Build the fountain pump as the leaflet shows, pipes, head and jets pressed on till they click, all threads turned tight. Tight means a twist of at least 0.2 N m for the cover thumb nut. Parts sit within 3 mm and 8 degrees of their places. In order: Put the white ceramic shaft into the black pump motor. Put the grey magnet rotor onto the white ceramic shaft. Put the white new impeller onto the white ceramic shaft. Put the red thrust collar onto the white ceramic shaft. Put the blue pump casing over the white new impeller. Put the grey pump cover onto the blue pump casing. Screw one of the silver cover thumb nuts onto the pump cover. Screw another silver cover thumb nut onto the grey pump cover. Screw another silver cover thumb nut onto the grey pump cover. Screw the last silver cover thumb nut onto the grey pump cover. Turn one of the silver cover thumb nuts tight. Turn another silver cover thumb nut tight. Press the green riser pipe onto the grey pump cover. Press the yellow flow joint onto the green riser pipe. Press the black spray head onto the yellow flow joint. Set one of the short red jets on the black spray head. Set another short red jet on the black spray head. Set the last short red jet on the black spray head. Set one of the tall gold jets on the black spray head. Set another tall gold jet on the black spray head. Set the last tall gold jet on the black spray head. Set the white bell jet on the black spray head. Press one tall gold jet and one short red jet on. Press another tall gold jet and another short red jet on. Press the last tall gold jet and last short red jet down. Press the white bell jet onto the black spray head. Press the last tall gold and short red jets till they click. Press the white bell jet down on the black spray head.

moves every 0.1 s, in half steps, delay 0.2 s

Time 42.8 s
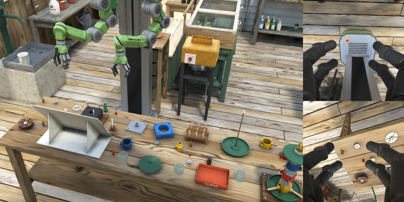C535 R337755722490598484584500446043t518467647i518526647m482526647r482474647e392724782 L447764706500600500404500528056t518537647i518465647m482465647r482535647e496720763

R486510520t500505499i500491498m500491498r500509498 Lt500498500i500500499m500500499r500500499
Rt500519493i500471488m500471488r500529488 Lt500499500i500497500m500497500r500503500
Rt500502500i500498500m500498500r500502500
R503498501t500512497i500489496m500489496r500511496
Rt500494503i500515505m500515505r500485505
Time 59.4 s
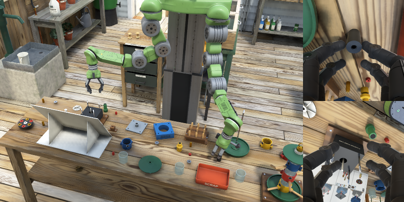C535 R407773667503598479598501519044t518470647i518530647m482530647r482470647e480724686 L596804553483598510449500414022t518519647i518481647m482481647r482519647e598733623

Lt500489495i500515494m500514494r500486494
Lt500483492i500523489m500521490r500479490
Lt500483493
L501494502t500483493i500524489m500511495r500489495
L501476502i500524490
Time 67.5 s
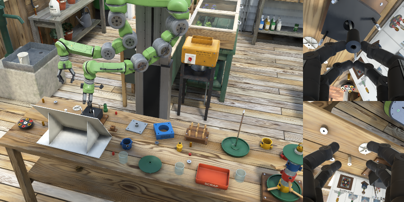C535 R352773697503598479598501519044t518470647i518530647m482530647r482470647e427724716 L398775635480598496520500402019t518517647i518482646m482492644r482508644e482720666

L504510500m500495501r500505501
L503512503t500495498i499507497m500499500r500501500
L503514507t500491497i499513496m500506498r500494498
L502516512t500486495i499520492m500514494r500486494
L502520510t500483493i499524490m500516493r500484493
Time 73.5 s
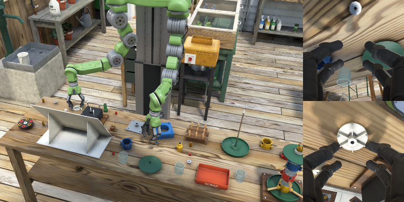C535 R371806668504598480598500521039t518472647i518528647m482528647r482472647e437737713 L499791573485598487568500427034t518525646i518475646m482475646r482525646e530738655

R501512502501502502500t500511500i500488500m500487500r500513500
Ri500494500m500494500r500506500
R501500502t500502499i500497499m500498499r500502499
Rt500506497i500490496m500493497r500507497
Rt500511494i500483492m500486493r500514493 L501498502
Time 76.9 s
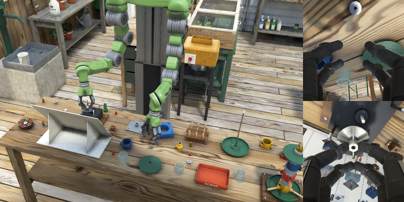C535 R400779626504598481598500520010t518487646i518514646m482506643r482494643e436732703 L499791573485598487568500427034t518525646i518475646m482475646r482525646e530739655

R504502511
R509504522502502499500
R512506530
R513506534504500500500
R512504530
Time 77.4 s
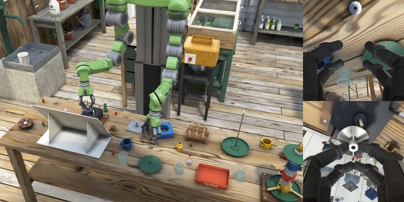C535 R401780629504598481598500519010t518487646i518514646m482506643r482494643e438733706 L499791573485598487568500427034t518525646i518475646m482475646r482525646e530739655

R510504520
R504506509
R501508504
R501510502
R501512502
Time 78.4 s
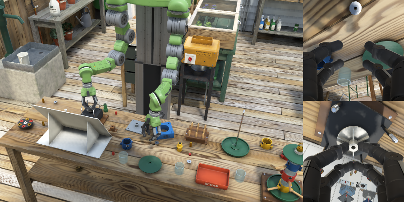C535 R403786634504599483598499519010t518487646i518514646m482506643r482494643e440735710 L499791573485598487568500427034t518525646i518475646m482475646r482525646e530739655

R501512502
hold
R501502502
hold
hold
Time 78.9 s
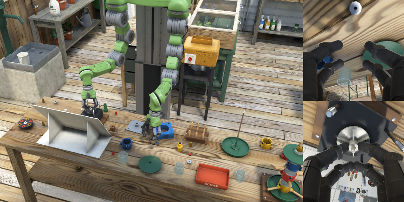C535 R403790634504599483598500519010t518487646i518514646m482506643r482494643e440736710 L499791573485598486568500427034t518525646i518475646m482475646r482525646e530739655

Lt500502501i500498501m500497501r500503501
Lt500514504i500486504m500486504r500514504
Lt500528504i500469504m500469504r500531504
Lt500540500i500459500m500459500r500541500
Lt500530497i500466496m500466496r500534496
Lt500520496
hold
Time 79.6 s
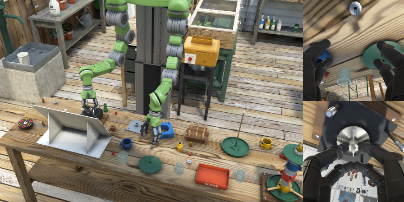C535 R403790634504599483598500519010t518487646i518514646m482506643r482494643e440736710 L499791573485598487568500427106t518561650i518439650m482439650r482561650e530739655

Rm500491495r500509495 Lm500497499r500503499
hold
Rm500491496
Rt500507497i500489496m500495498r500505498 L510500498500496500500t500491500i500505500m500506500r500494500
R501500502t500501500i500499500m500500501r500500501 L528502494500486500500t500488500i500511500m500512500r500488500
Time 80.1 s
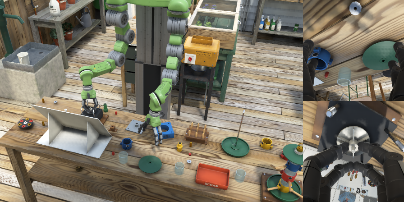C535 R403790634504599483598500519010t518487646i518514646m482506642r482494642e440736710 L499791573485598487568500427126t518574647i518427647m482426646r482574646e530739655

Rt500499500i500501500m500501500r500499500 L553506488500474500500t500489500i500511500m500512500r500488500
Rt500498500i500501500m500501500r500499500 L578510480500462500500t500492500i500510500m500511500r500489500
Rt500498500i500502500m500502500r500498500 L594512476500452500500t500494500i500511500m500511500r500489500
Rt500497500i500502500m500503500r500497500 L605512472499446498500t500495500i500511500m500511500r500489500
R501490502t500494500i500506500m500508501r500492501 L609520473499444498500t500495500i500510500m500511500r500489500
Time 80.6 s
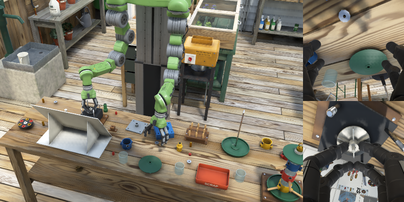C535 R403790634504599483598499519015t518485646i518516647m482508643r482492643e440736710 L515793568489598483586501449099t518558647i518442647m482444647r482556647e534739655

R501472502t500494500i500506500m500509502r500491502 L609530473499444498500t500494499i500511498m500511496r500489496
R499446503t500497500i500503500m500508502r500492502 L606538474499446498500t500492499i500511494m500511492r500488492
R495424504m500506502r500494502 L603542473499448498500t500492500i500512489m500512486r500488486
R481416512500498500500 L596546476499452498500t500491497i500512486m500512488r500488488
R457420521500496500500 L578548480497460499500t500491493i500511490m500511492r500489492
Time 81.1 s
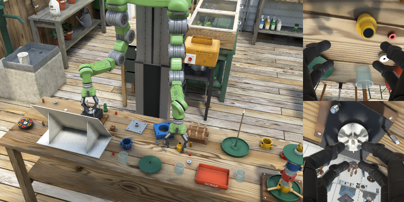C535 R402779634504598483598500519026t518479646i518521647m482518646r482482646e440733709 L545802560499598481600500498070t518548646i518461641m482463638r482536638e542738649

R433442532502494499500e476462483 L557542486497470499500t500491490i500510495m500510497r500490497e510494487
R413472540502490499500 L537532490499480498500t500489487i500508498m500506499r500494499e513490478
R410502544501490502500 L519518495499490498500t500489491m500504500r500496500e506490483
R418520538501492502500 Lt500492495
R441528529 L499500503t500494499r500499500
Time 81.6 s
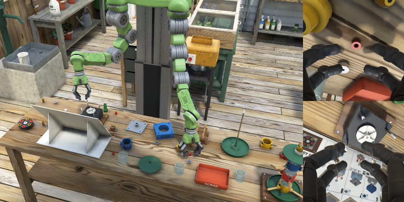C535 R386767641505598483597500525026t518479646i518521647m482520646r482480646e434725706 L559812556504598481597500523040t518532633i518475631m482476631r482524631e546735643

R462526519501496502500 L499498503500500500500t500495500
R481518512
hold
hold
hold
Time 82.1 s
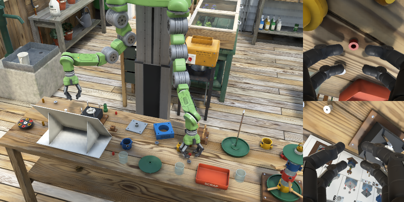C535 R374773647505599484596500529026t518479646i518521647m482520646r482480646e430726705 L559812556505598481597500524030t518523631i518477631m482477631r482523631e546735643

hold
R499500503
hold
R499500503 L498498501
hold
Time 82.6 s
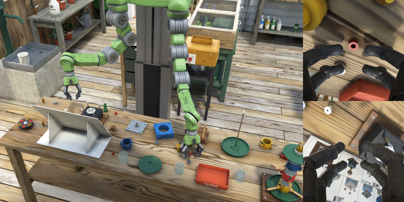C535 R374773647505599484596500529026t518479646i518521647m482520646r482480646e430726705 L559812556505598481597500524030t518523631i518477631m482477631r482523631e546735643

hold
hold
L499506503
L499512503
L499512503
L500510504
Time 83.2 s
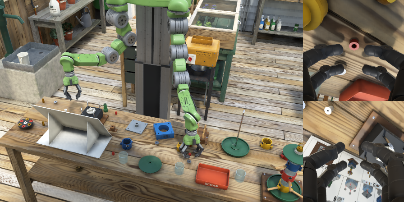C535 R374773647505599484596500529026t518479646i518521647m482520646r482480646e430726705 L559813556505598481597500524030t518523631i518477631m482477631r482523631e546735643

hold
L501500502
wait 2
Rt500494500i500506500m500507500r500493500 Lt500495500i500505500m500506500r500494500
Rt500489500i500511500m500513500r500488500 Lt500490500i500511500m500511500r500489500
Rt500487500i500513500m500514500r500486500 Lt500495500i500505500m500505500r500495500
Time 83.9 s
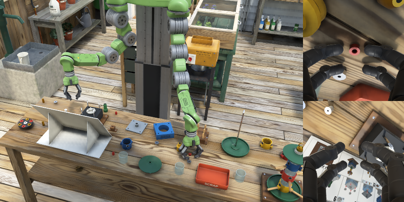C535 R374773647505599484596500529026t518479646i518521647m482520646r482480646e430726705 L559815556505598481597500524029t518523631i518477630m482477631r482523631e546735643

Lt500500499i500503499m500504498r500497498
Lt500499498i500504498m500505497r500495497
Rt500499500
hold
Lt500501501i500499501m500498502r500502502
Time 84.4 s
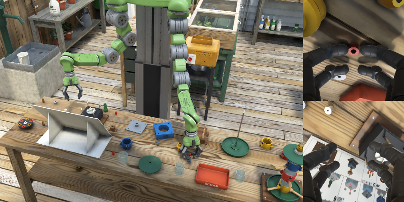C535 R374773647505599484596500529053t518465646i518534647m482535646r482465646e430726705 L559815556505598481597500524014t518516629i518486629m482487629r482513629e546735643

Lt500499500i500502500m500500501r500500501
Lt500497499i500504498m500503499r500498499
Li500504498
Lt500496499i500505499m500504499r500496499
L501486502
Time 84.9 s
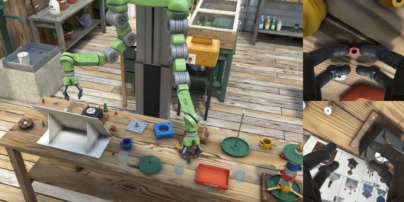C535 R374773647505599484596500529053t518465646i518535647m482535646r482465646e430726705 L559815556505598481597500524011t518515630i518487629m482490629r482511629e546735643

L499464503
L496438506t500496499i500506497m500502500r500498500
L493410509
L479398523
L461402543
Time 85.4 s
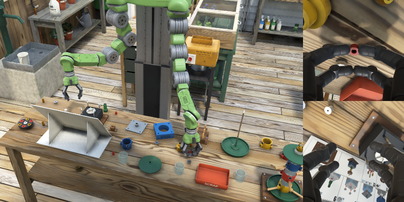C535 R374773647505599484596500529053t518465646i518535647m482535646r482465646e430726705 L559805557505598481597500524010t518514630i518487630m482493628r482507628e545736646

L439432564t500497499i500505498m500501500
L420468582501502502500m500499500r500501500
L418500588t500498499i500504498
L426520580502502499500m500498501r500501501
L443528558t500499499i500503498r500501501
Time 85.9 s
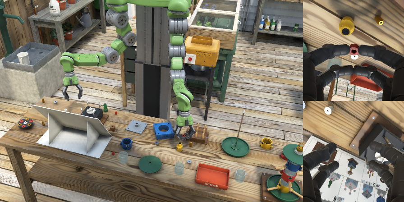C535 R374773647505599484596500529053t518465646i518535647m482535646r482465646e430726705 L544788572504598479597501523010t518514631i518487631m482493629r482508629e539742663

L465528537
L483522522t500498499
L495510508501502502500t500497499i500505498m500501500r500499500
Lm500502499r500498499
L501500502501500502500
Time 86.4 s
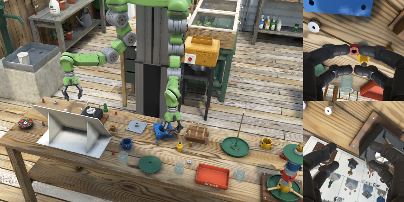C535 R374773647505599484596500529053t518465646i518535647m482535646r482465646e430726705 L533794584505598480598500522011t518514631i518487630m482491630r482509629e538745672

Lr500499499
Li500504498m500499500r500501500
Lt500498499
R503498501 L503500501i500503499
Lr500501501
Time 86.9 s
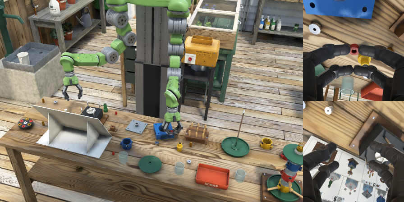C535 R374773647505599484596500529053t518465646i518535647m482535646r482465646e430726705 L533794584504598481598500522010t518514631i518487631m482492629r482508629e538745672

Li500504498
hold
hold
B500498500
B499491500
B497481500
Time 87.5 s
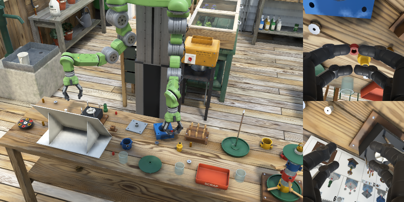C535 R374773647505599484596500529053t518465646i518535647m482535646r482465646e430726705 L533794584504598481598500522011t518514631i518487631m482492629r482509630e538745672

B495471500
L492494507 B494462500
B493454500
L495496504499500498500 B492448500
B492445499
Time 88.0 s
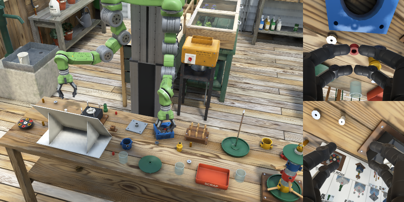C535 R359773654504599484596500529053t518465646i518535647m482535646r482465646e414726712 L517794591504598481598501522011t518514631i518487631m482492629r482509630e522745679

B492442499
B491441500
B491442500
B491443500
B492447500
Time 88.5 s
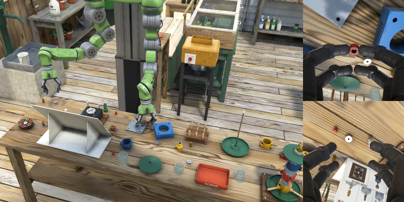C535 R330773668505599484596500529053t518465646i518535647m482535646r482465646e385726726 L488794604504598481598500522011t518514631i518487631m482492629r482509630e493745692

B493453500
B494460500
B496468500
B497477500
B498487500
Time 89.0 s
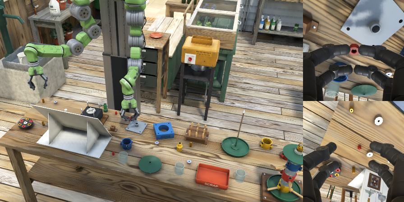C535 R307773678505599484596500529053t518465646i518535647m482535646r482465646e363726736 L465794615505598480598500522011t518514631i518487631m482492629r482509630e471745702

hold
hold
hold
hold
hold
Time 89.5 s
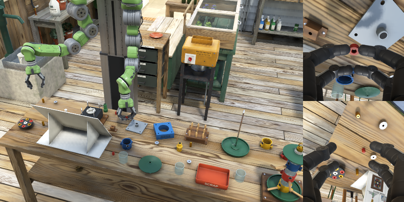C535 R305773679505599484596500529053t518465646i518535647m482535646r482465646e360726737 L463794616504598481598500522011t518514631i518487631m482492629r482509630e468745704

hold
L495476504
L491452505
L481426507
L466414511
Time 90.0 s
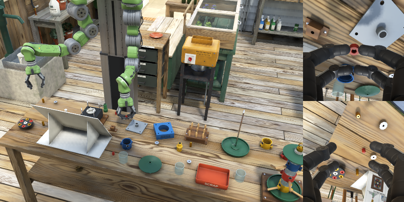C535 R304773679505599484596500529053t518465646i518535647m482535646r482465646e360726737 L461789616504598480598500522011t518514631i518487631m482492629r482509630e468744704

L428436519
L392470531500502500500
L374488536
L373494537
L373498537
